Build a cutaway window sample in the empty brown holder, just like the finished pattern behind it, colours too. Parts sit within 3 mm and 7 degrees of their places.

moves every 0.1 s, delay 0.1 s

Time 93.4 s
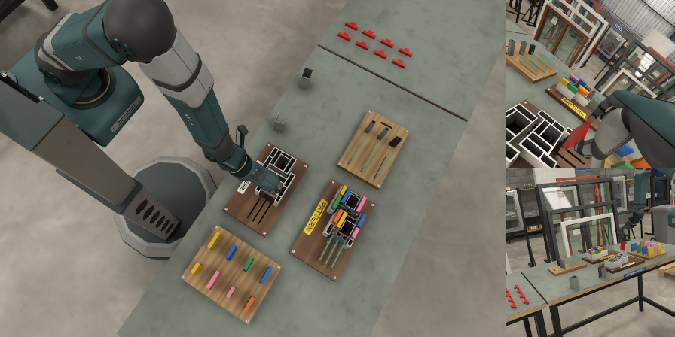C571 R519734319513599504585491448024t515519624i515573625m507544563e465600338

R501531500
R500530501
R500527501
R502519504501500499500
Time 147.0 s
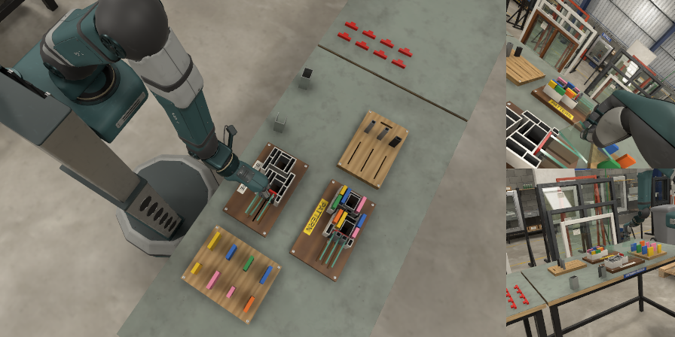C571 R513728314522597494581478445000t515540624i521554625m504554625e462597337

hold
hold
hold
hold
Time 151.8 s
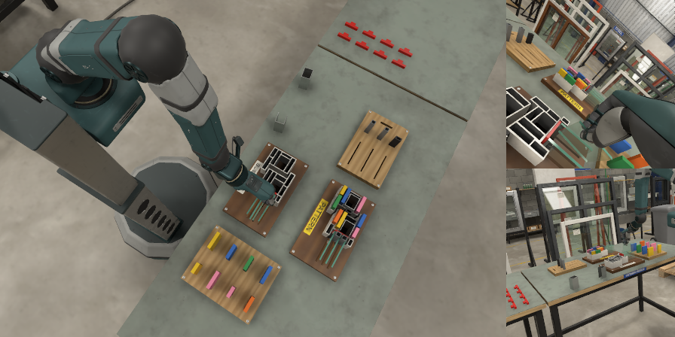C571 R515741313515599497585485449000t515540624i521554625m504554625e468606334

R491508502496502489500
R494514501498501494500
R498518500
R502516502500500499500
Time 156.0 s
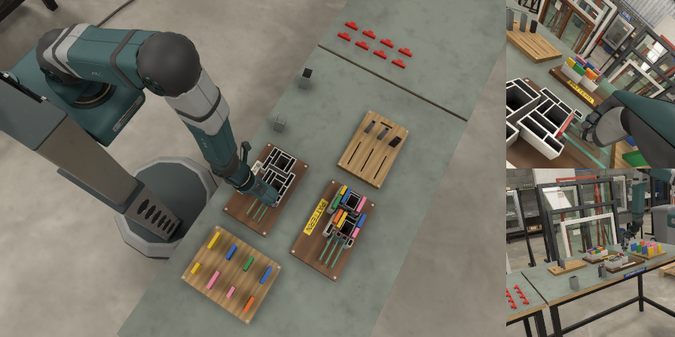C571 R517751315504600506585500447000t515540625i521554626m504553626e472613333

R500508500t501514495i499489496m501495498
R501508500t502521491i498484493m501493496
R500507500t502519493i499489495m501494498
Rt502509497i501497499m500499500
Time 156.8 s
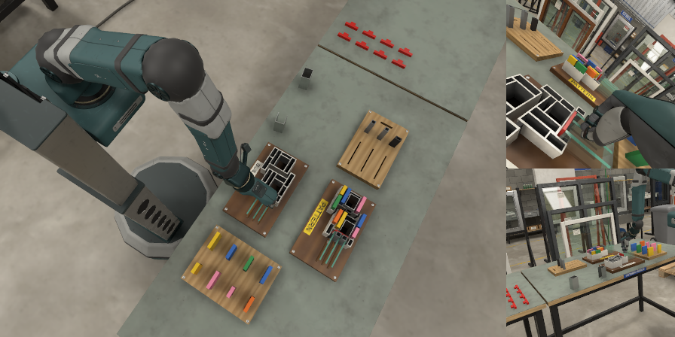C571 R517754315504600505585499447000t514542624i522551625m504549624e473616332

R499499501
R499495501m500501501
R500490500
R500487500
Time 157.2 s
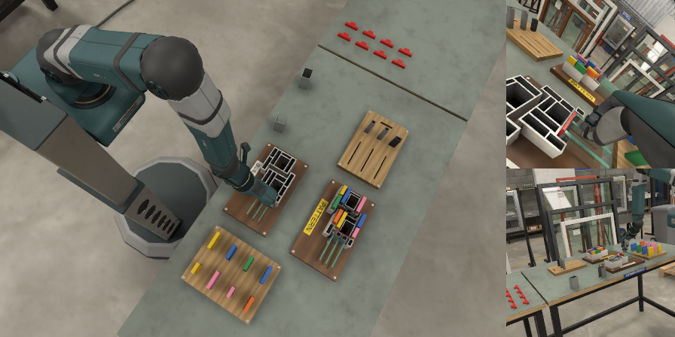C571 R517753315504600506585500447000t514542624i522551625m504550625e473615332

R500491500
R500497500
hold
hold
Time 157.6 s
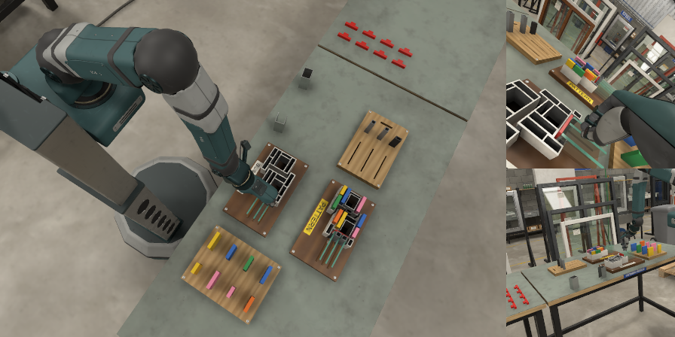C571 R517750315504600506585499447000t514542624i522551625m504550625e472612333

hold
Rt500497501i500506502m501497497
Rt500481503i501522504m502489485
Rt498460502i497541502m502488466
Rt500454499i495544497m502496458
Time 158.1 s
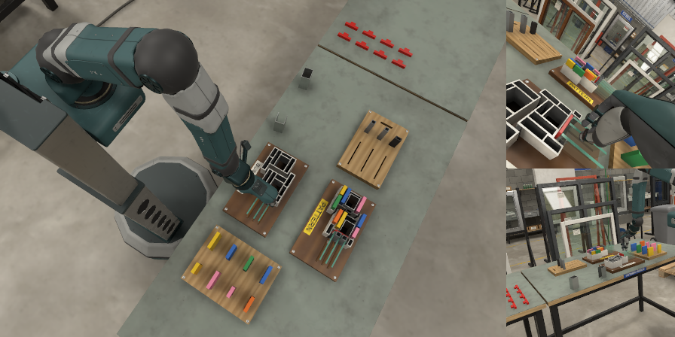C571 R517750315504600506585500447007t514532626i522565629m505542615e472612333

Rt502468497i496527496m501504468
Rt502480496i495516495
Rm500502495
Rm500501498
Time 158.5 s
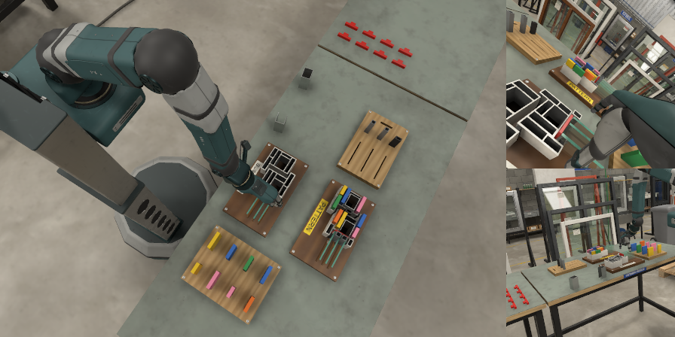C571 R517750315504600506585500447067t515491624i516603625m507543576e472612333

R500499500t500504501i499496501
R505488496500500501500t500511501i500482502
R511476490t500515501
R521480481499500500500t500512500i500487500
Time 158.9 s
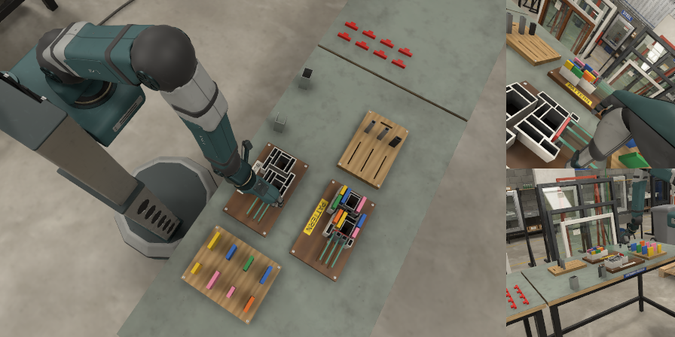C571 R519746314503600506585500447057t515496625i515593626m507544574e471610333

R530492473498500501500t500510500i500489500
R534500469498499501500t500512500i500488500
R534502469498499501500t500512500i500488500
R534501469t500510500i500493500
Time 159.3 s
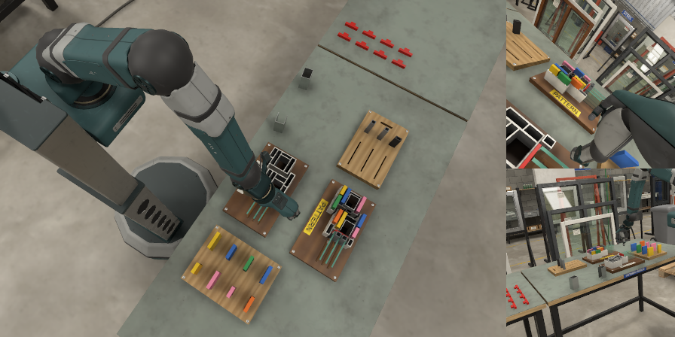C571 R532743302502600503585500448035t515511625i515578626m507544574e470610331

R534500469498500500500t500509500i500495500
R534501468498499500500t500499500
R533501469498499501500t501508498i502487497m500500498
R522500480t500501500i500498500m499500500
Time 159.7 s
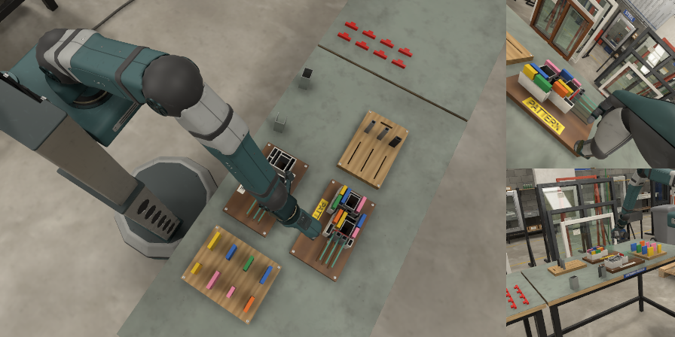C571 R546744288500600501586500448024t515518625i515571625m507544574e473620327

R507500492t501512498i501491498m500500499
R500499499499500499500t499500500i499505501m500500501
Rt499500501
Rt499497501
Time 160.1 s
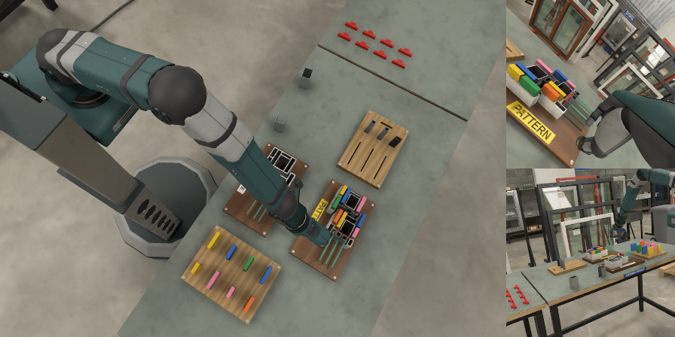C571 R550744285500600500586500449015t516525624i516566625m506544574e474624325

B503500500
B510500500
B520500500
B529500499
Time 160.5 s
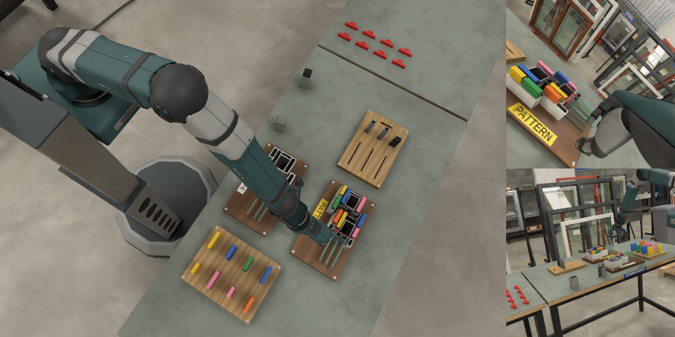C571 R551744287500600500586500449018t515523624i515570625m506544574e475624327

B537500499
B544500499
B550500498
B556500498
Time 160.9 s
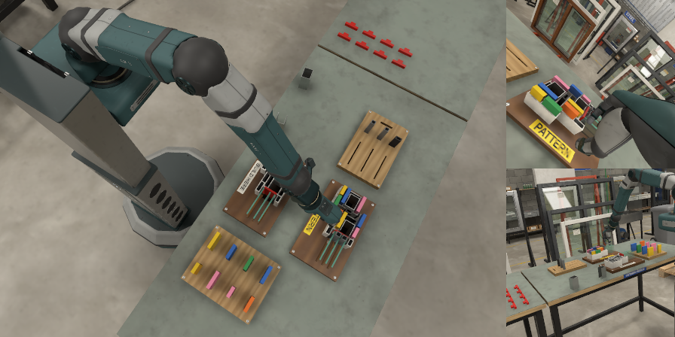C571 R560744301500600500586500448018t515523624i515570625m506544574e483624340

B561500498
B565500498
B568500498
B569500498
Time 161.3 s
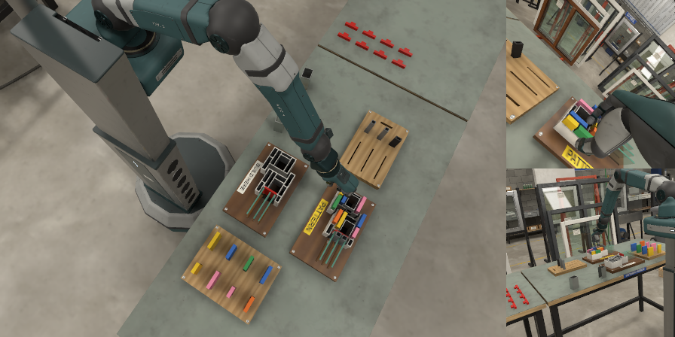C571 R574744324500600500585500448018t515523624i515570625m506544574e496624362

B569500498
B568500498
B566500498
B563500498
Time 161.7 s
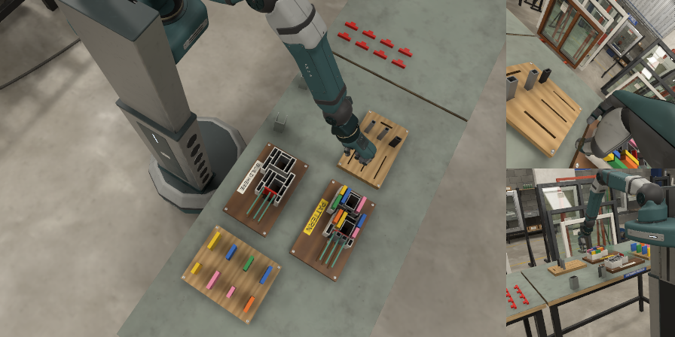C571 R591744352500600500585500447018t515523624i515570625m506544574e516624394

B558500498
B553500498
B547500499
B540500499
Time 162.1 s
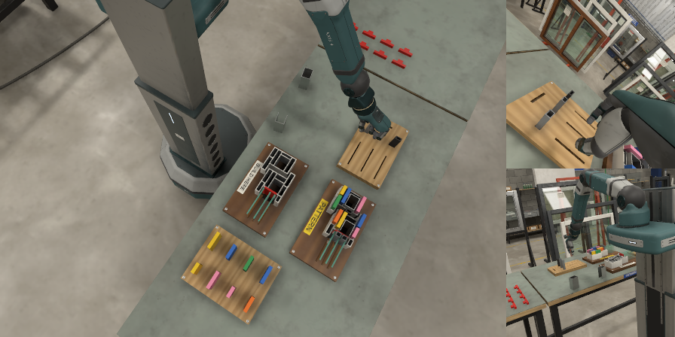C571 R604744371500600500585500447018t515523624i515570625m506544574e528624414

B531500499
B523500499
B514500500
B506500500
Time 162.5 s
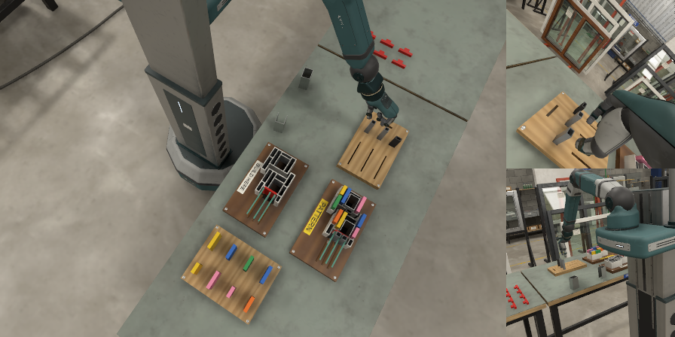C571 R609744380500600500585500447018t515523624i515570625m506544574e533624422

hold
hold
R500500500
hold
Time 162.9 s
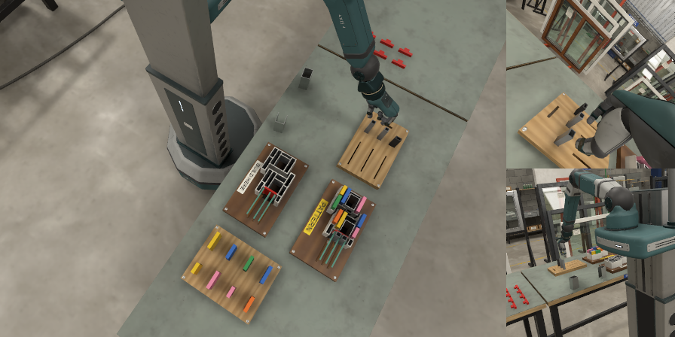C571 R609744380500600500585500447018t515523624i515570625m506544574e534624423

hold
hold
R501512505500499500500
R502523509
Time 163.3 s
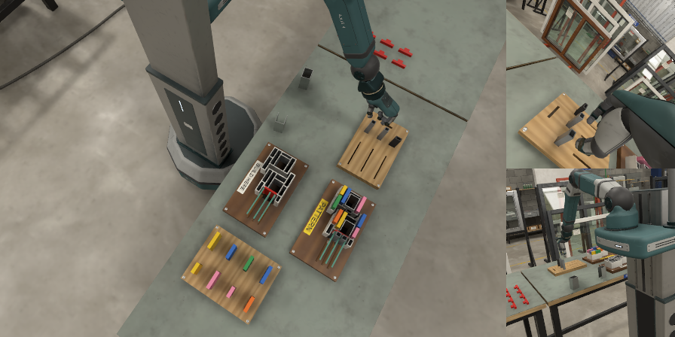C571 R609746381500600500585500447018t515523624i515570625m506544574e535626423

R502524506500499500500
R500518502
R499509501
hold
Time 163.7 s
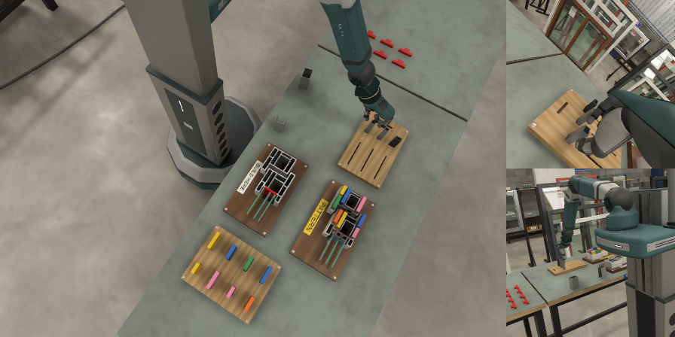C571 R610753383500600500585500448018t515523624i515570625m506544574e536631423

R500500500
hold
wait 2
Rt500506500i500496500
hold
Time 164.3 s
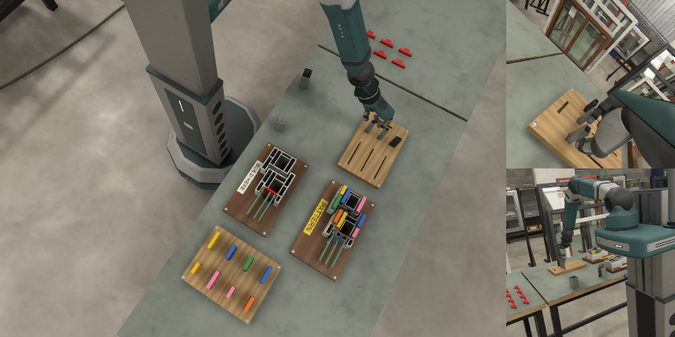C571 R610754383500600500585500448018t515523624i515570625m506544574e536632423

Ri500496500
Rt500505500i500496500
Rt500504500i500496500
Rt500504500i500496500
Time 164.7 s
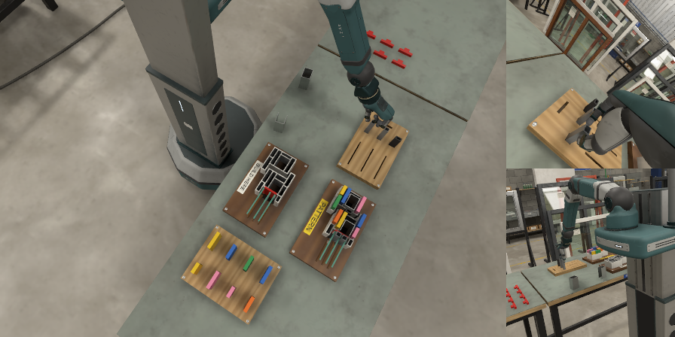C571 R610754383500600500585500448010t515530624i515566625m506544574e536632423

Rt500504500i500496500
Rt500505500i500496500
Rt500505500
Rt500505498i500495498
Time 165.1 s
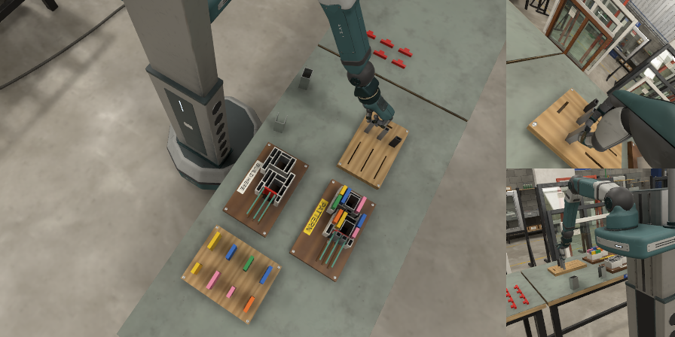C571 R610754383500600500585500448004t515534625i515562626m506544574e536632423

Rt501510496i502489496m500500497
Rt502515494i503484494
R500496500i502486495m500500497
R500489500i502485495m500500497
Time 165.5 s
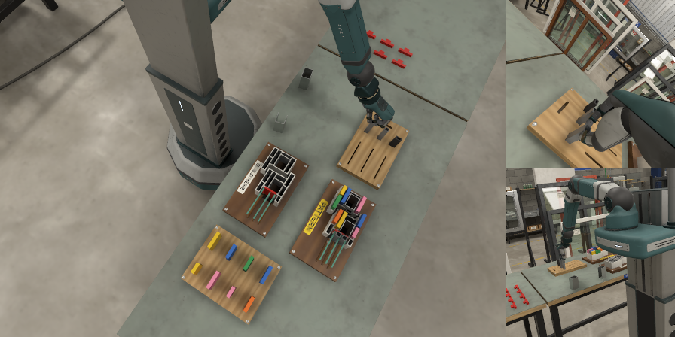C571 R610753383500600500585500448001t515535624i516560625m506544572e536632423

R499482502t501514495m500500497
R498479505500500499500m500500497
R494481514501501497500
R488486528501503493500m500500497
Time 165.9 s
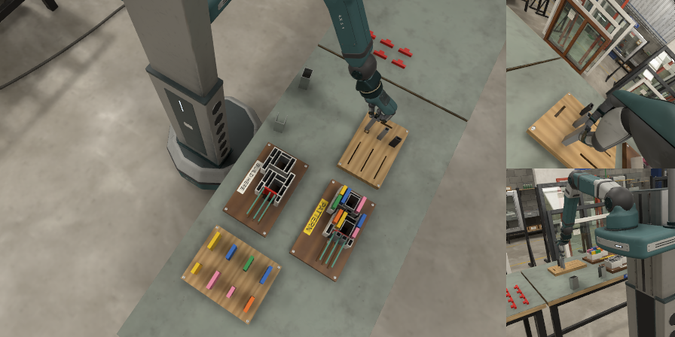C571 R608745386502600500585498447002t515535624i516560625m507544568e534623425

R482488539502503491500
R480488544503503490500
R480489546503503489500m500500497
R479490546504502489500
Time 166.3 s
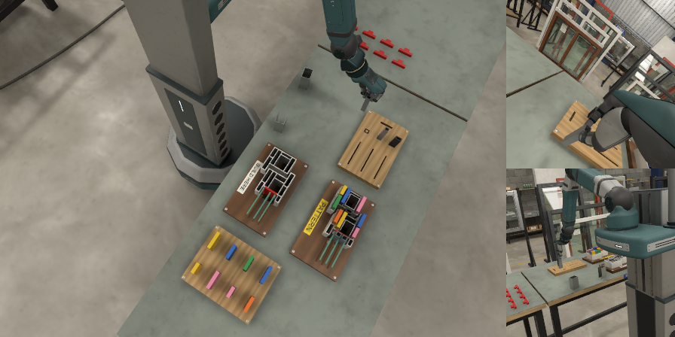C571 R602740401516599503582488444002t515535624i516560625m507544566e533614430

R480490547504501490500
R480489547505501490500m500501499
R480489547506500489500
R480490547506499489500
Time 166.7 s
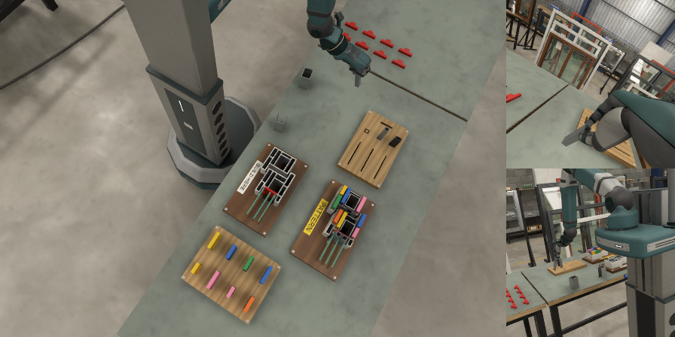C571 R593735421532594508578479441002t515535624i516560625m507545563e532607438

R485493536505499492500
R494497518503499496500
R500500506
hold
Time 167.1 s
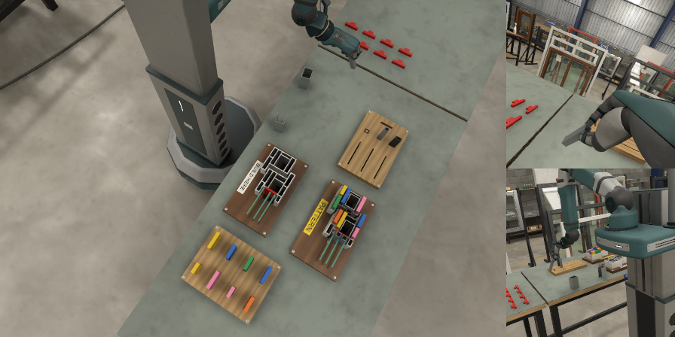C571 R588732433541590513576474441002t515535624i516560625m507545563e533606443

hold
hold
hold
B496500500
